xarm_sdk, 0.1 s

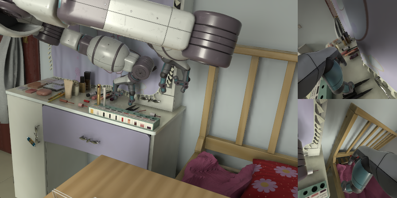R 654 -377 187, 1 6 -100, 78 -63 -3, 44, tips 20 14 150, 22 102 151, 9 54 92. L 738 -68 42, 15 12 -98, -1 -99 -12, 44, tips 21 -14 150, 21 -102 152, 9 -55 93. Base. Camera -440 -879 551, 82 46 -33, 51 -86 8
right.set_servo_cartesian([654.3, -377.2, 186.6, -178.2, -2.7, 51.2])
right.set_gripper_position(313)
right.move_thumb(19.6, 14.0, 150.2)
right.move_index(21.6, 102.2, 151.1)
right.move_middle(9.0, 54.2, 92.4)
left.set_servo_cartesian([737.9, -67.9, 41.9, -173.1, -8.7, -1.4])
left.set_gripper_position(316)
left.move_thumb(21.2, -13.6, 149.9)
left.move_index(20.9, -101.9, 151.5)
left.move_middle(8.8, -54.6, 92.9)
base.move(0.0, 0.0, 0.0)

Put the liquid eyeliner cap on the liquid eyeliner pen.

right.set_servo_cartesian([654.4, -377.2, 186.4, -178.2, -2.7, 51.2])
right.set_gripper_position(314)
right.move_thumb(19.5, 13.9, 150.2)
right.move_index(21.5, 101.7, 151.3)
right.move_middle(9.0, 55.0, 91.7)
left.set_servo_cartesian([737.8, -67.9, 38.0, -173.1, -8.8, -1.4])
left.set_gripper_position(313)
left.move_thumb(21.2, -13.3, 149.9)
left.move_index(21.0, -101.3, 150.7)
left.move_middle(8.8, -54.6, 92.3)
base.move(0.1, 0.0, 0.0)
